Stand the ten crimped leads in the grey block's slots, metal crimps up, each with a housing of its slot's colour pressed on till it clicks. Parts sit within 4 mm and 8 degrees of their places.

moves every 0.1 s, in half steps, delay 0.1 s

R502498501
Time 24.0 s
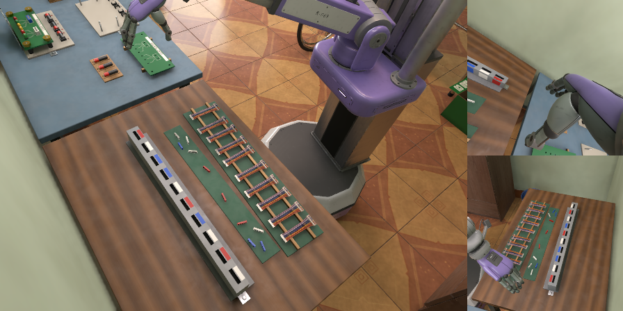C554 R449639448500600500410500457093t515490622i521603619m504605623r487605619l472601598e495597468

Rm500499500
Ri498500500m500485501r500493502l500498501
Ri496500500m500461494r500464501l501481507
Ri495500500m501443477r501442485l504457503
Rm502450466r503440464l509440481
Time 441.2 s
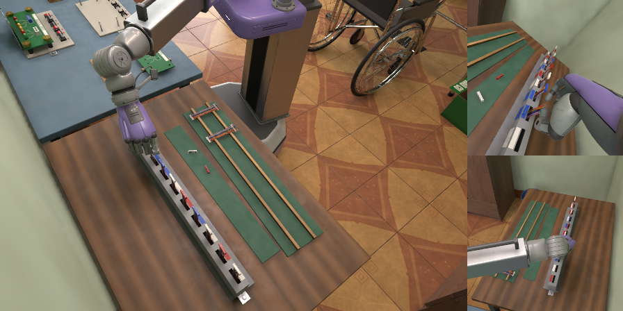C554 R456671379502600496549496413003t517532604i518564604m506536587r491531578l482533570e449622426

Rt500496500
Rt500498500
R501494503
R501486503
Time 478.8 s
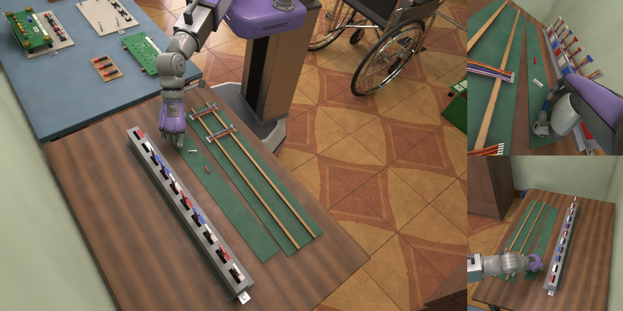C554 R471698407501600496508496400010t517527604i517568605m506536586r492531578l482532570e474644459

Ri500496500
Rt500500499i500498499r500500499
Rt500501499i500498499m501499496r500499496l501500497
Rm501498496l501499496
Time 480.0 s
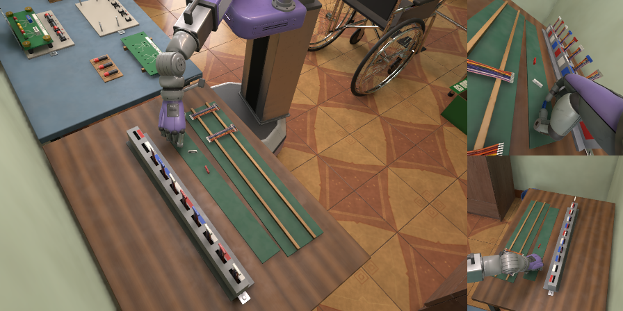C554 R471698407501600496508496400003t518530604i518565605m507533577r492529570l483531562e474644459

R499492502i501493496m500499496r500500496l501500498
R500482500499500502500t500507497m500499496r500499496l501500497
R500466500499498504500m500500496r500500496
R499448496498492506500l500500498
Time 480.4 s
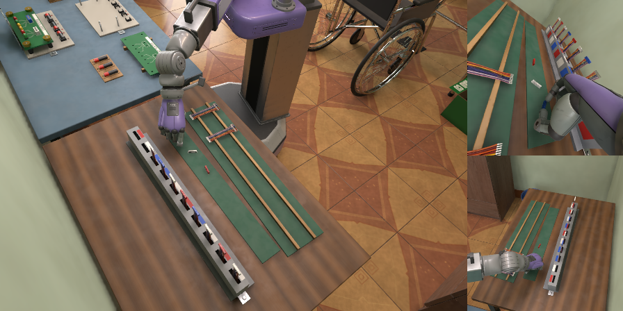C554 R471696407500600496508496400003t517530604i518565605m507532573r492529567l483531559e474643459

R497432489497486509500r499500497
R492420474495480515500
R485412461493476521500
R480412447492474523500
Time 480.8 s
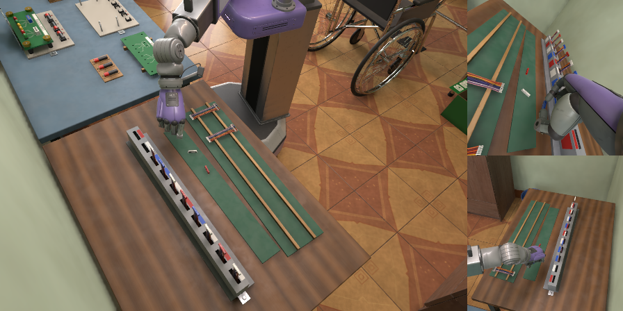C554 R470683403493600493518495402003t517530604i518565605m507533571r492528564l483530557e474633458

R475422437490472522500
R471440435489472521500
R468454437487474521500
R470472446487476519500
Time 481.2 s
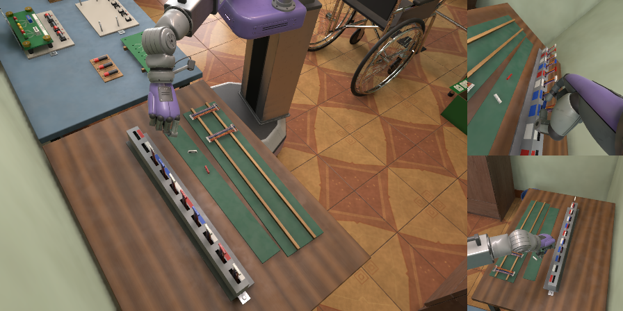C554 R465669391480597485537493407003t517530604i518565605m507533571r492528564l483530557e470622448

R470484452488478517500
R472496463489478515500
R479504476491482514500
R485506487492488510500
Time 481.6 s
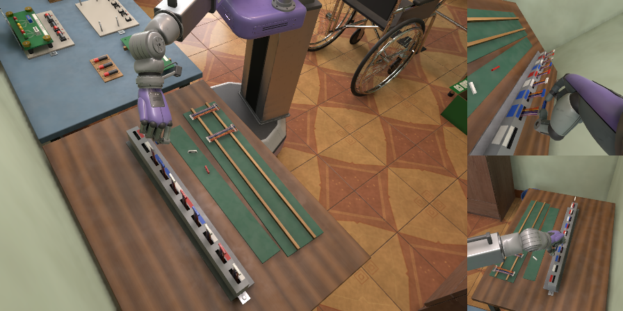C554 R459666381473593474551491415003t517530604i518565605m507533571r492528564l483530557e465621440

hold
hold
R499498502
hold
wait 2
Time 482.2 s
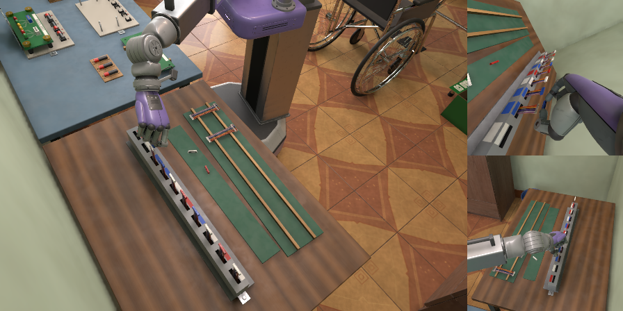C554 R457667379471591471555491417003t517530604i518565605m507533571r492528564l483530557e463622439

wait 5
R503502505495500509500
R504506506488500517500
R506510506484500524500
R505510504483502526500
R503512503480502527500
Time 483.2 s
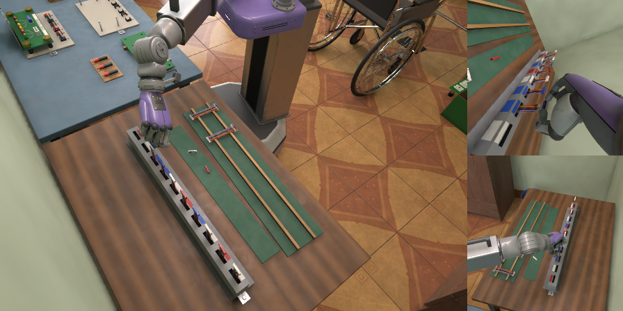C554 R457668380464587467555491417003t517530604i518565605m507533571r492528564l483530557e467625442

R501514503480500529500
R499510502485500520500
R497504501
hold
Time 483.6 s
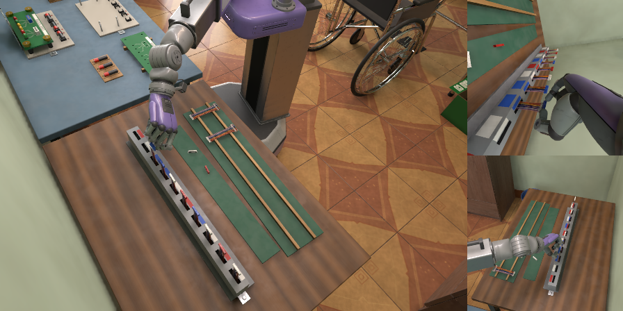C554 R457670380449574456556491418003t517530604i518565605m507533571r492528564l483530557e473632447

R496498499
hold
hold
hold
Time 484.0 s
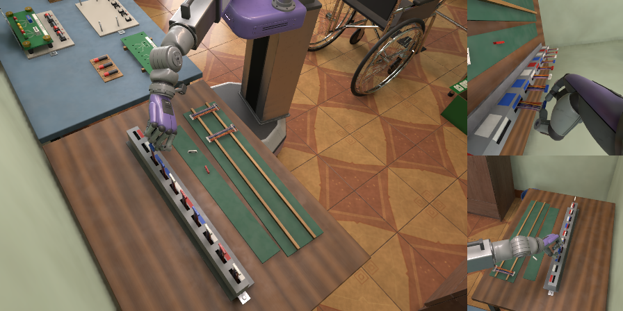C554 R457671379448573456556491418003t517530604i518565605m507533571r492528564l483530557e473632447

R500498500
hold
R499498502
hold
hold
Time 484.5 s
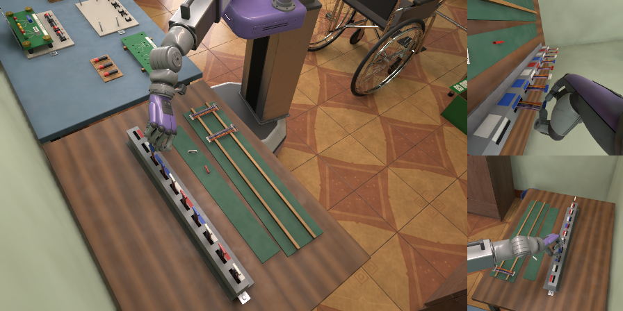C554 R457671379448573456556491418003t517530604i518565605m507533571r492528564l483530557e473632446

hold
hold
R500498500
R502498501
R503498499
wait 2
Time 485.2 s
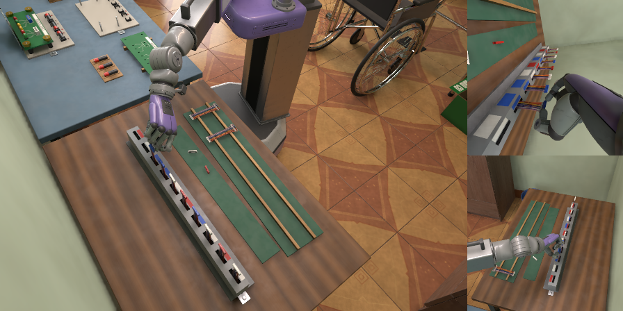C554 R457671379448573456556491418003t517530604i518565605m507533571r492528564l483530557e473632446

hold
R499496502503500497500
R497496501504500493500
R495496503508500488500
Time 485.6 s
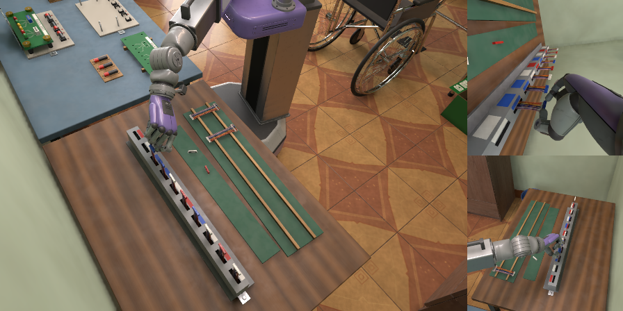C554 R457671379448574456556491418003t517530604i518565605m507533571r492528564l483530557e473632446

R497498503511500485500
R497496503513500481500
R497496501513500481500
R496496501515500480500
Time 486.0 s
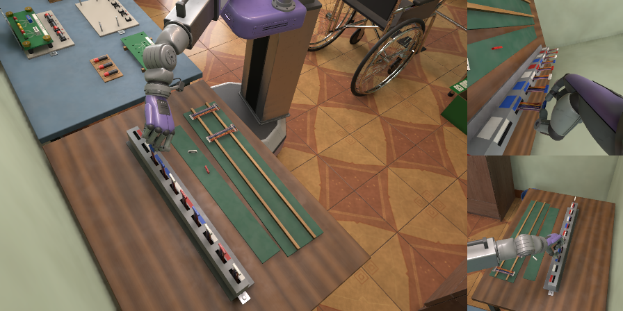C554 R457671379456581462555491417003t517530604i518565605m507533571r492528564l483530557e470629443

R496496499515500480500
R496496499515500480500
R498496499516500478500
R496496501516500478500
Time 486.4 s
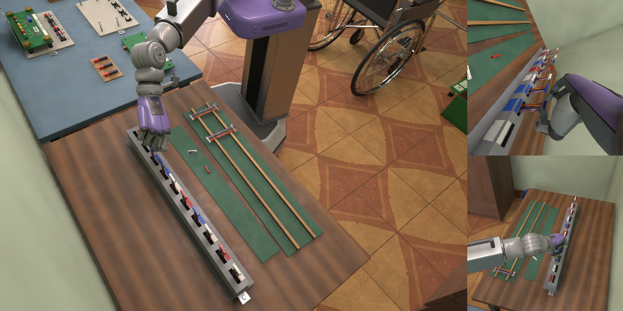C554 R456671379467589470554492416003t517530604i518565605m507533571r492528564l483530557e464626439

R496496501516500478500
R496498501516500476500
R498498499516500476500
R496498499516500476500
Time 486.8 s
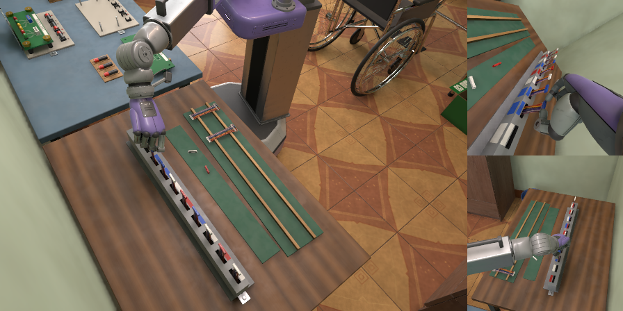C554 R456671379481596480553493416003t517530604i518565605m507533571r492528564l483530557e458623434

R498498499518500477500
R497498501516500478500
R498498499515500482500
R497498501508500488500
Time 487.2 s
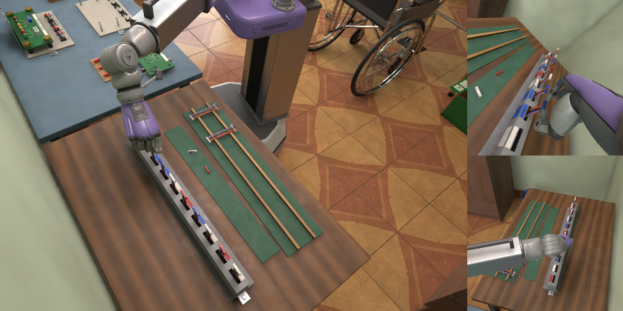C554 R456671379496600491552494415003t517530604i518565605m507533571r492528564l483530557e451622428

hold
hold
R501502503
R501506503
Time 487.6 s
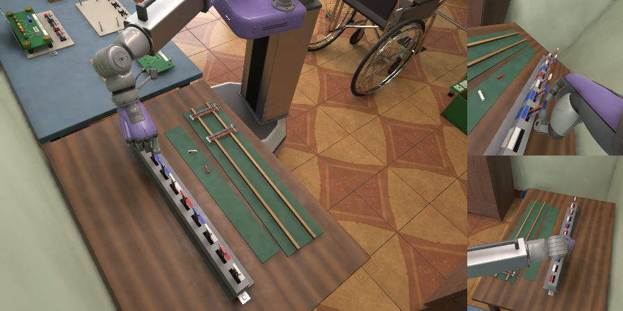C554 R456671379502600495552495415003t517530604i518565605m507533571r492528564l483530557e449622426

R501510503
R501512503
R501518503
R501524503t501509496i502491497
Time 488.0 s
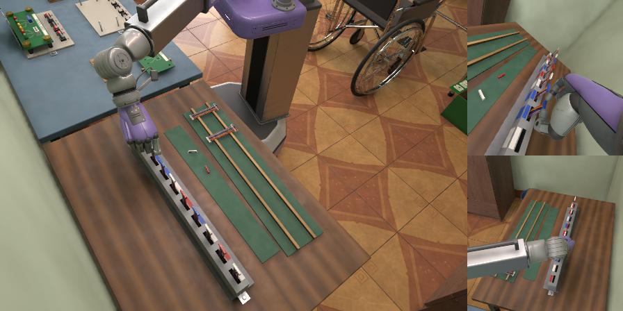C554 R456673379502600495552495415003t517530604i518565605m507533571r492528564l483530557e449624426

R499522502t501512494i502489496
R499518502t501515493i502486495
R497510501t501517492i502485494
R497500501t502518491i503484493
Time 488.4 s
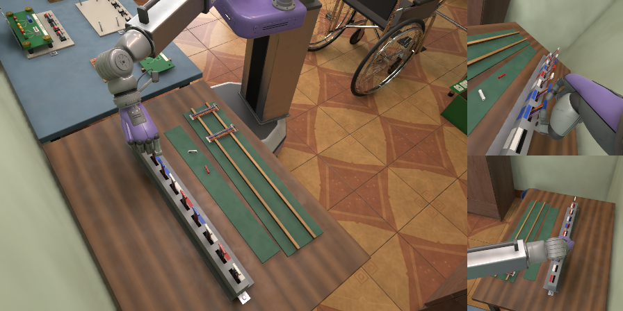C554 R457673379502600494552494415004t517530604i518565603m507533570r492528564l483530557e449625426

R497494501
R499486502m500500499
R499480502t501516492i503485493
R501474503t501515492i503486493
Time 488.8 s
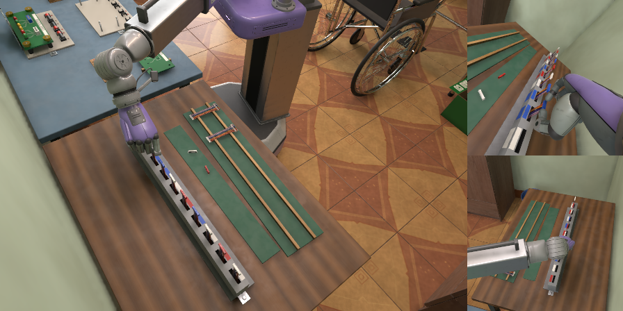C554 R457673379502600495552495415003t518530605i518564604m507533570r492528564l483530557e449623426

R501480504t501513493i502488493
Rt501511494i501489494
R499496502t500510495i500490495
Rt500509496i501491496
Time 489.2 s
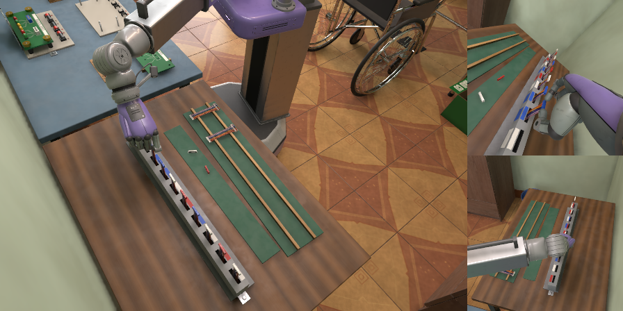C554 R457669379501600495552495415003t518530605i519564605m507533570r492528564l483530557e449621426

Rt500508496i501492496
Rt500507496i501493496
R501504503t500506497
R501512503i501494497
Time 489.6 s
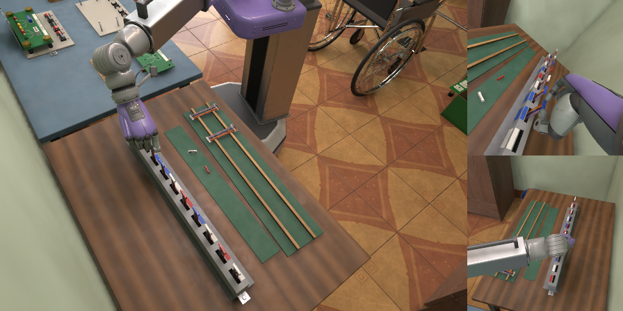C554 R456669379501600495552495415003t518530605i518564605m507533570r492528564l483530557e449621426

R501516503
R499512502t500505498
R499506502t500502499i500498499r500500499
Rt500499500i500501500r500500499
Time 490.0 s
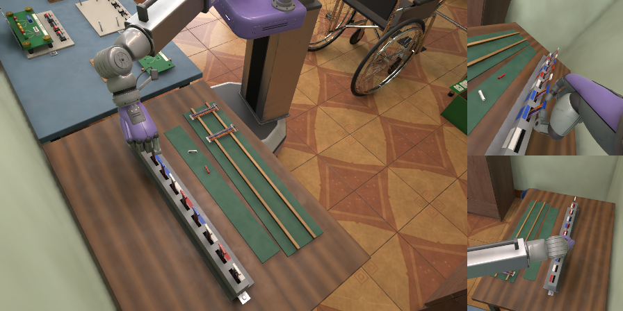C554 R457672379501600495552495415003t518530605i518564605m507533570r492528564l483530557e449623426

Rr499500500
Ri500501500r499500500
Rt500497500i500503501m500500505r500500503l500500503
Rt500498499m500501511r500499505l500500505
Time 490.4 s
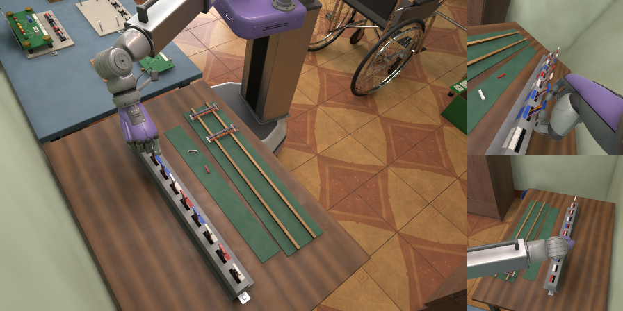C554 R456672379501600495552495415004t518529605i518565605m507533570r492528564l482530557e449623426

Rm500502511r500502508l500501509
Rm500503509r500502506l500501506
Rm499503507r500501504
Rr500501503l500501502
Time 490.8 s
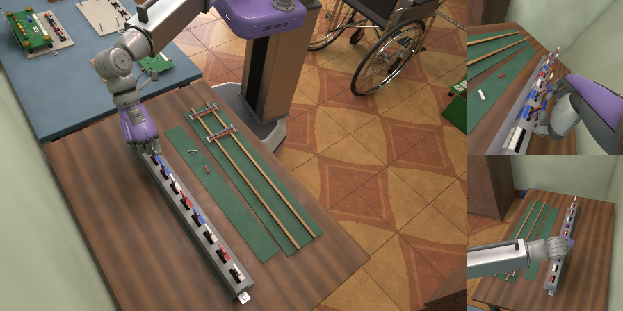C554 R456672379501600495552495415009t518527604i518568606m507534582r492530573l482531564e449623426

Rr500501503l500501502
Rr500502504l500501505
Rm500500501
hold
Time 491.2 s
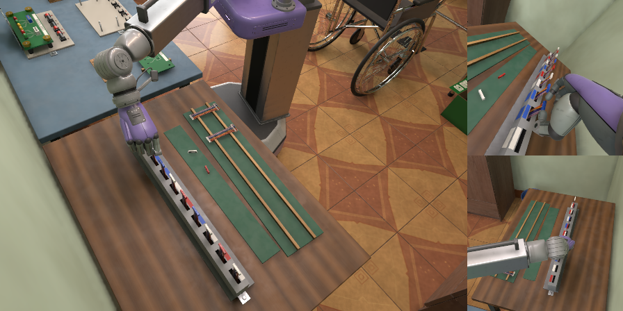C554 R456672379501600495552495415010t518527604i518568606m506536586r492531577l482532567e449623426

R501492503
R501482503t500501500i500499499
R511476510503498497500
R525480521504498493500t500502500i500498499m500499498r500499498l501500499
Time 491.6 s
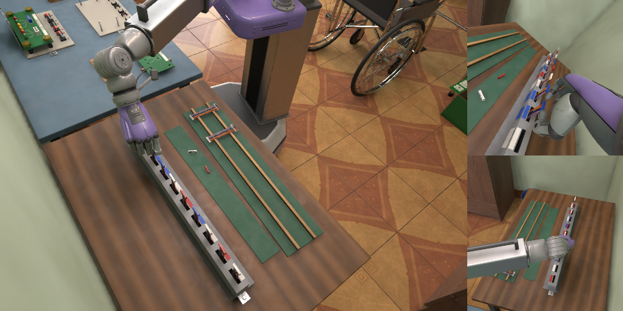C554 R457671379501600495552495415009t518527604i518568606m506536587r492532578l482532570e449622426

R542488533508498490500i500498500m501500500r500500499l500500501
R555498544511500487500m500500499r500500499l500500501
R571510553511498485500t500499500i499500500m500501501r499500500
R580520563512498483500t499500500i500499500
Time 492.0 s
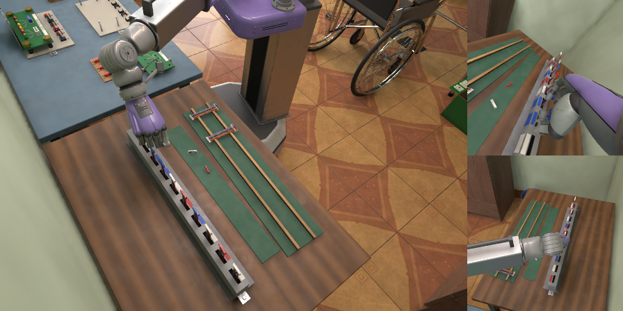C554 R464669384507600500552496415006t518529604i518566605m507536586r492532578l482532570e453621429

R585528566512498483500t500501499i500498499m500500499r500499498l501500499
R585534568513498485500t499500500i500499500m500500501r501500500l501500500
R584540564513498485500t500501500i500501500m500500501r501500500
R580542563513498485500i500501500r500500501
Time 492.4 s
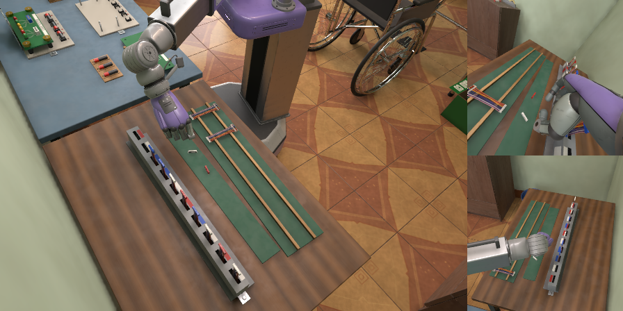C554 R480674396517598507553497415006t517529603i518564605m506536586r492531577l482532570e463626438

R570542555511498485500r499500500
R562540548511498485500
R550540540511498487500
R540538532511498487500
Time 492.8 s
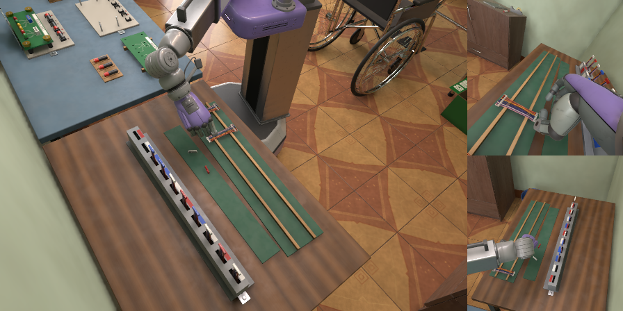C554 R493682406525596514554499416005t517530604i518565605m506536587r491531578l482532570e471634445

R528534522508498488500
R516530514508498488500
R508520507507498492500
hold
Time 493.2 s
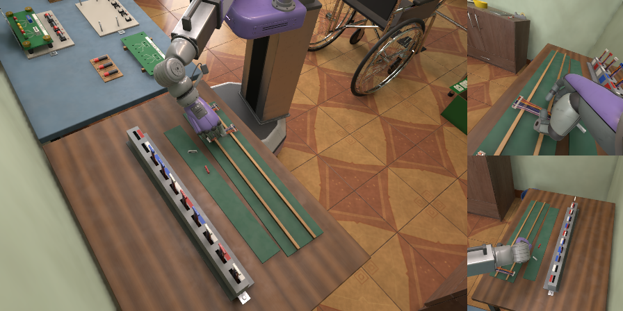C554 R501690412534592522555500416005t517530604i518565605m506536587r491531578l482532570e474642446

hold
hold
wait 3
R499512504
R499524504
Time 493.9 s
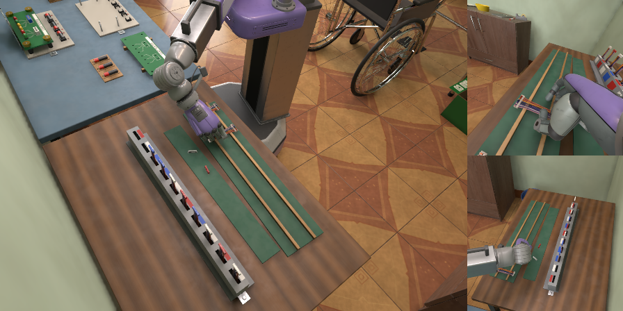C554 R501691412535591524555500417005t517530604i518565605m506536587r491531578l482532570e473643446

R499526504
R499518502
R499512502
hold
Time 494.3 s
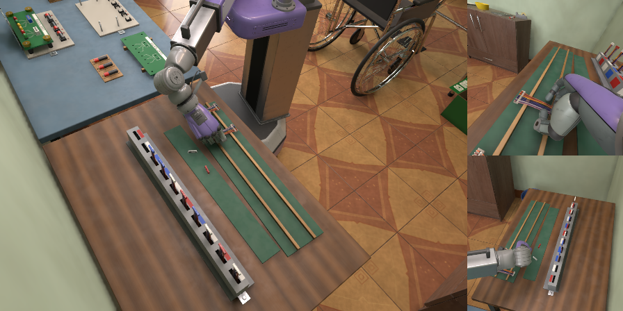C554 R501695413535591524555500417005t517530604i518565605m506536587r491531578l482532570e473647446

R500502500
hold
Rt500503500i500497500
Rt500505501i500496500
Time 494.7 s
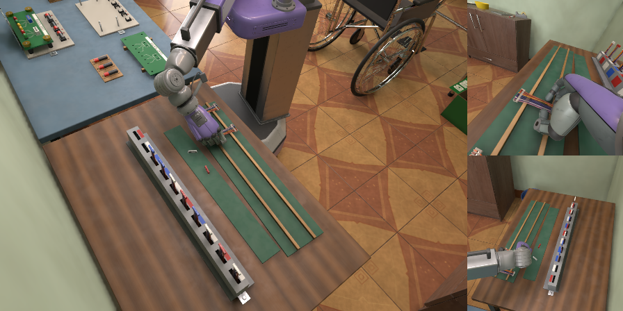C554 R501697412535591524555500417005t517530604i518565605m506536587r491531578l482532570e473648445

Rt500504500i500496499
Rt500501500i500499500
Rt500499499i500499499m500499498r500500498l500500499
Rm500499497r500499496l501500498
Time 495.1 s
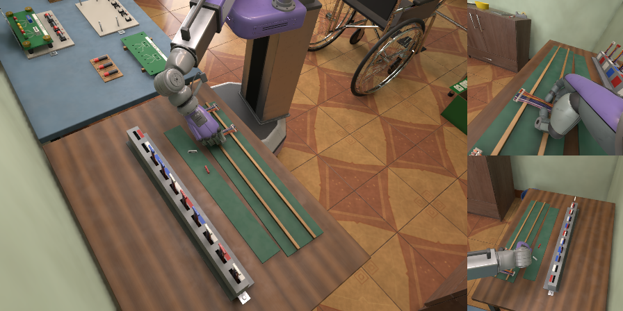C554 R501697412535591524555500417001t517533604i518562604m506536587r491531578l482532570e473648445

Rt500500499i500498499m500499496l501500498
Rm500499497r500499496l501500498
Rm500499498
Rt500501500m500499498l501500499
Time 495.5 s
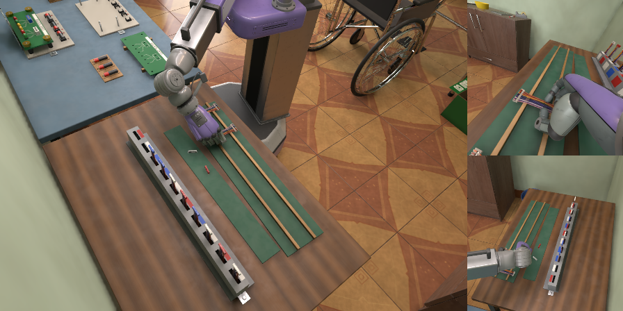C554 R501697412535591524555500417001t517532604i519561604m506535583r491531575l482532567e473648445

hold
R499496502i500499500
R499488502t500501499
R499476502497500501500
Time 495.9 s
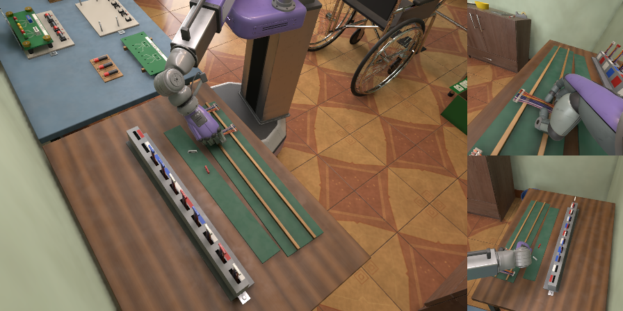C554 R501697412535591524555500417000t517533604i519561604m507534581r491530574l482531566e473648446

R495458503492500510500
R491444501487498521500
R486438497480496529500
R480438496478496533500
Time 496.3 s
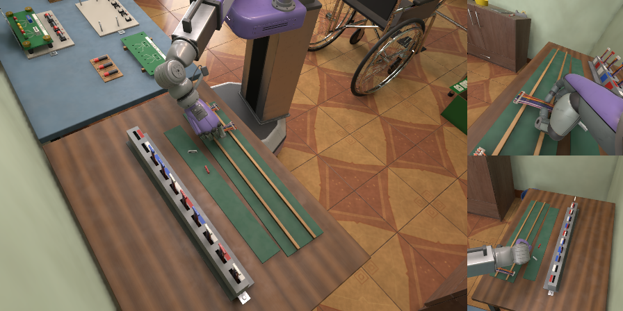C554 R500690412529593520555500417000t517533604i518561604m507534581r491530574l482531566e475641447

R473442493478496535500
R469446492478498535500
R463452490476498534500
R458456488476496534500
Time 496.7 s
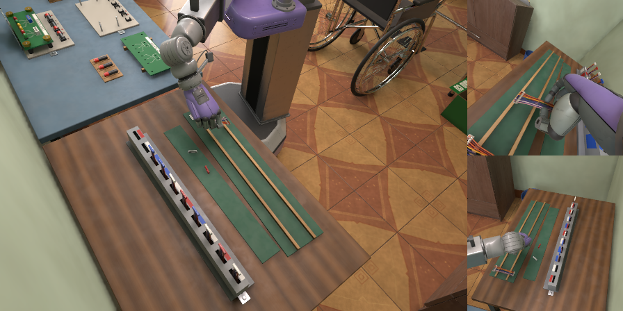C554 R495680410510599508557501418000t517533604i518561604m507534581r491530574l482531566e479628452

R452462486476496534500
R449464483476496534500
R447470482476498534500
R445474482474498533500
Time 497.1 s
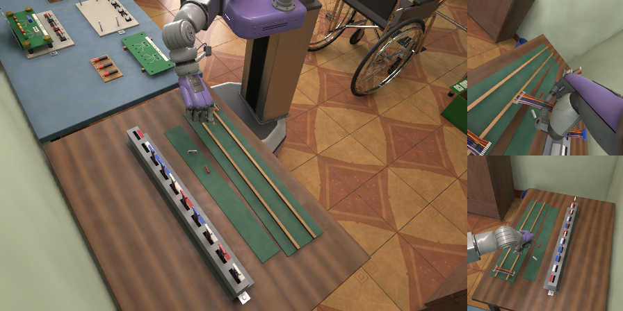C554 R486672407488599492559501419000t517533604i518561604m507534581r491530574l482531566e480621456

R443478481474498533500
R441482480474496533500
R442486478476496534500
R440490478474498533500
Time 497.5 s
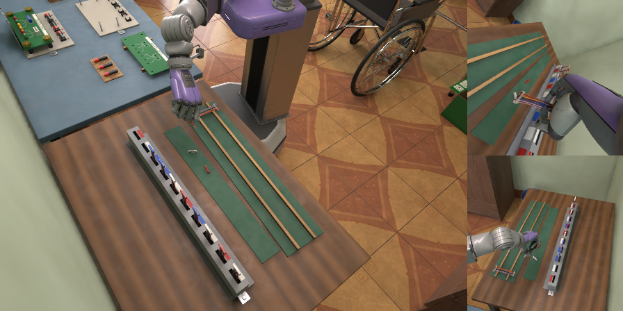C554 R473667402464590474560501420000t517533604i518561604m507534581r491530574l482531566e479620459

R442494478474498533500
R442500478474498533500t500501500i500497499
R447504476474496533500
R448508474472496533500
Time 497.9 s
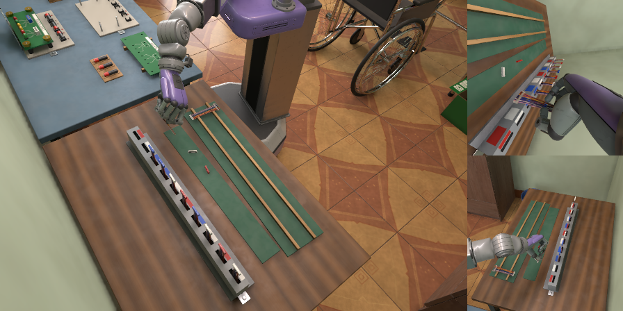C554 R461666397447574460562501421000t518533604i518561604m507534581r491530574l482531566e477625461

R453512478475498532500
R458512480475498530500
R468512483479498525500
R475512487483498520500
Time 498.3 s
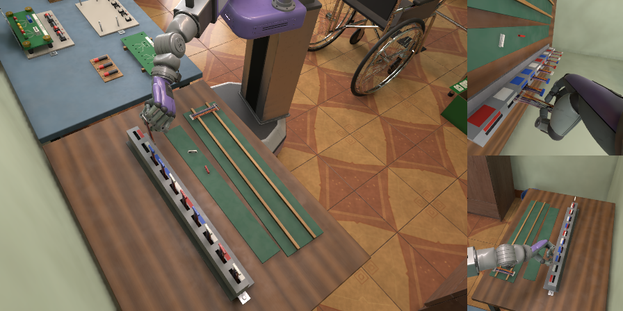C554 R451667391434554447563501422000t518533605i518561604m507534581r491530574l482531566e474634461

R485506493490500511500
hold
hold
hold
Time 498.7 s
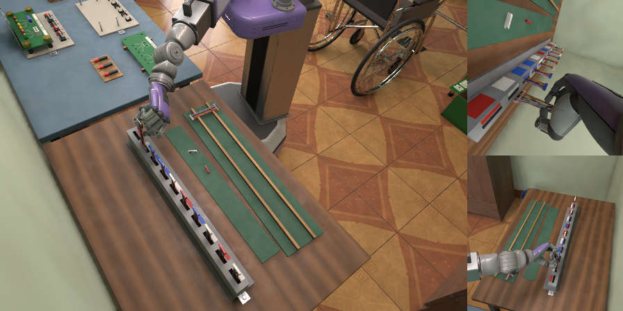C554 R448668389430544443563501423000t518533605i518561604m507534581r491530574l482531566e473639461

hold
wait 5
R501502503506502496500
R501506503511504493500
R499510502511504493500
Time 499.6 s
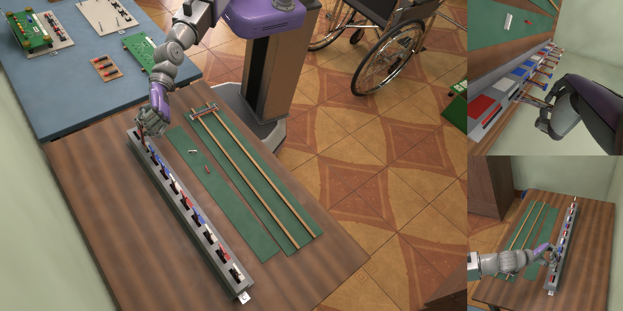C554 R448668389430545444563501422000t518533605i518561604m507534581r491530574l482531566e473639461

R499512504
R499512504
R501508503
hold
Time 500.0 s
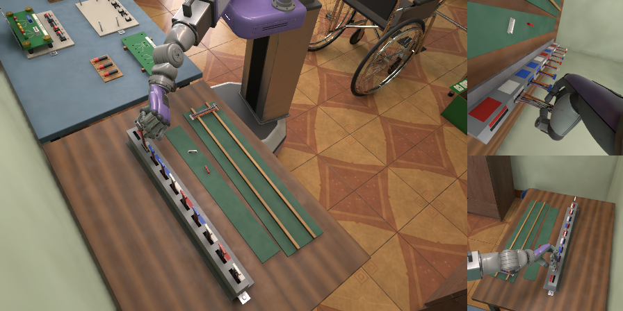C554 R448671389431549447562503421000t518533605i518561604m507534581r491530574l482531566e473639460

R499500502
hold
R499498502
hold
R501504503
R499514502
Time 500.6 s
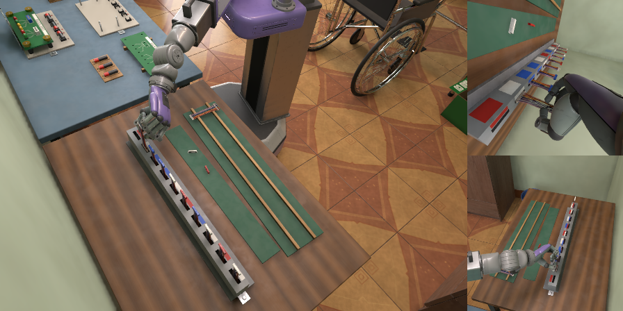C554 R448672389431550447562503421000t518533605i518561604m507534581r491530574l482531566e473639460

R499526502
R499534502
R501536503499500502500
R501530503
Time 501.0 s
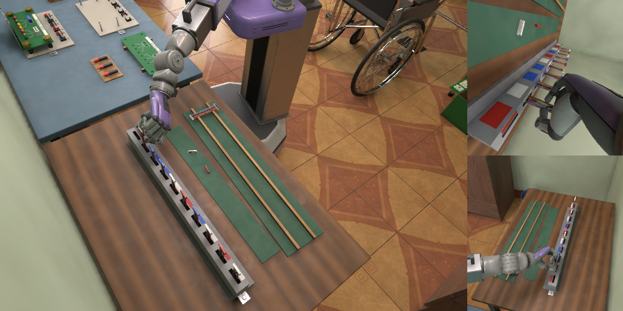C554 R448677389431549447562503421000t518533605i518561604m507534581r491530574l482531566e473643460

R501522504499500504500
R501514504
R501506503i500499499
R501502503t499500500i500501500r500500501l500500501
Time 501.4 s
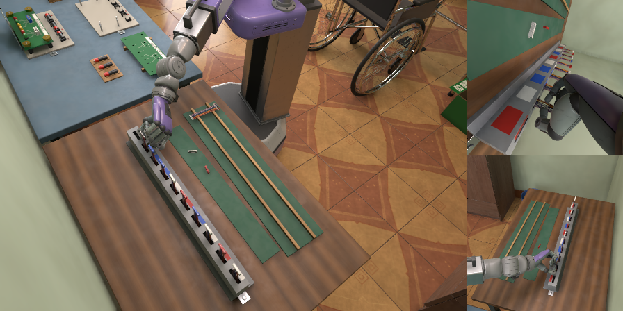C554 R448682390430548447562503421000t518533605i518561604m507534581r491530574l482531566e473648460

Rt500499500r500500501l500500501
Rr500500499l501500500
R499498502498500499500t500497500i499503501m500501502r500501500l500500501
Rt500494500i499506501m500501503r500501502l500501502
